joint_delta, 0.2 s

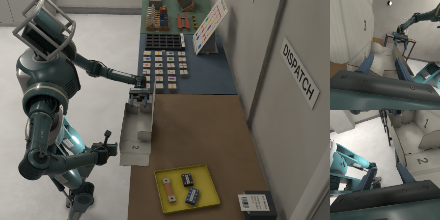R joints 29 92 -67 127 -40 34 -95, 284 -211 954, 11 83 -55, 99 -14 -1, 66. L joints 30 30 -39 81 -51 71 -89, 445 42 980, -14 -99 -3, -99 14 -1, 60. Torso joints 453. Base. Camera 387 -1314 2125, 11 75 -66, 99 -12 3

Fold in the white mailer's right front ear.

R508447512468500508513500 L500499498491499502499501 B500500500
